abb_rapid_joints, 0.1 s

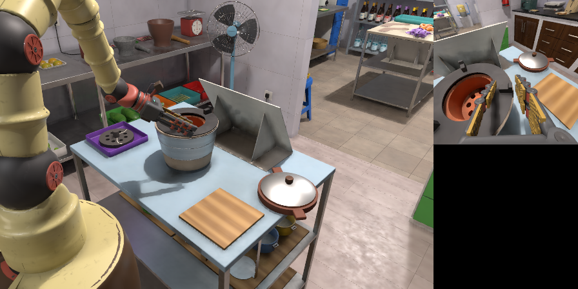R joints -38 12 40 99 -88 52 -32, 607 173 1016, 69 -46 -56, -57 -82 -3, 47. Torso joints 267. Base. Camera -97 -590 1569, 64 57 -52, 67 -74 1
MoveAbsJ [-37.8,12.4,40.4,99.1,-87.7,51.7,-32.3], vmax, fine, tool0;
g_MoveTo 46.8;
Set_torso [267.5];
Set_base [0.0,0.0,0.0];

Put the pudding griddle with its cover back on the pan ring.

MoveAbsJ [-39.1,11.4,40.0,100.0,-86.2,52.4,-32.8], vmax, fine, tool0;
g_MoveTo 54.9;
